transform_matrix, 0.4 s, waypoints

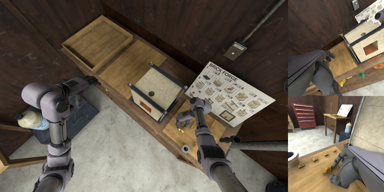R 341 -265 23, -47 -3 -88, 9 99 -8, 11, tips 16 28 124, 22 65 125, 5 43 69, -11 41 62, -27 38 56. L 450 271 361, 0 0 -100, -86 50 0, 96, tips 15 25 117, 27 -118 116, 5 -119 117, -17 -119 114, -42 -113 95. Base. Head 0 68. Camera 216 0 934, 37 0 -93, 0 -100 0
right matrix: -0.881 0.085 -0.465 0.341 0.114 0.993 -0.034 -0.265 0.459 -0.082 -0.885 0.023; gripper: 0.011; thumb: 0.016 0.028 0.124; index: 0.022 0.065 0.125; middle: 0.005 0.043 0.069; ring: -0.011 0.041 0.062; little: -0.027 0.038 0.056
left matrix: -0.502 -0.865 0.002 0.450 -0.865 0.502 0.003 0.271 -0.004 0.000 -1.000 0.361; gripper: 0.096; thumb: 0.015 0.025 0.117; index: 0.027 -0.118 0.116; middle: 0.005 -0.119 0.117; ring: -0.017 -0.119 0.114; little: -0.042 -0.113 0.095
base: 0.000 0.000 0.000
head: -0.001 1.195

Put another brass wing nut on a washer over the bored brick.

right matrix: -0.881 0.085 -0.464 0.344 0.114 0.993 -0.033 -0.265 0.458 -0.082 -0.885 0.023; gripper: 0.010; thumb: 0.016 0.029 0.125; index: 0.022 0.063 0.126; middle: 0.005 0.043 0.074; ring: -0.011 0.040 0.066; little: -0.027 0.038 0.059
left matrix: -0.502 -0.865 0.003 0.450 -0.865 0.502 0.003 0.270 -0.004 -0.001 -1.000 0.361; index: 0.028 -0.119 0.116; middle: 0.005 -0.120 0.118; little: -0.042 -0.114 0.094
